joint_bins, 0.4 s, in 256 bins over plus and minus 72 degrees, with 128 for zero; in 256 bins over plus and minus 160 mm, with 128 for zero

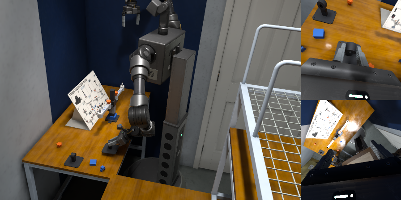R joints 159 15 -105 112 -62 63 -141, 329 -80 1481, 0 0 -100, -40 -92 0, 110. L joints -46 54 -54 111 70 -13 -135, 142 452 877, 76 21 -61, 26 -96 0, 31. Torso joints 914. Base. Camera -619 1626 2013, 35 -79 -50, -89 -44 7

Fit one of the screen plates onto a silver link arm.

128 128 129 129 128 128 129 255 154 162 123 153 76 80 165 50 128 128 128 128
